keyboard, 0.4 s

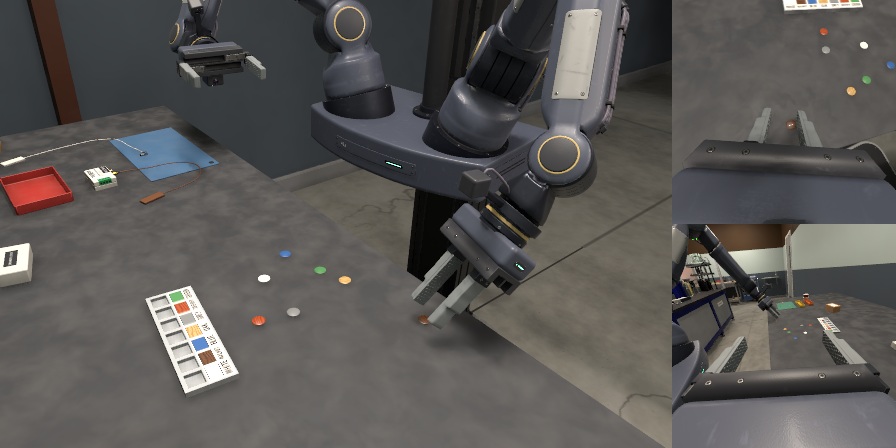R -184 274 963, 49 7 -87, -87 0 -49, 110. L 125 423 520, -61 76 -20, -31 0 95, 36. Camera 461, 1 51 86, 100 -2 0

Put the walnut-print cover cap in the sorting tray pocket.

L> d1 f5 w15 e1
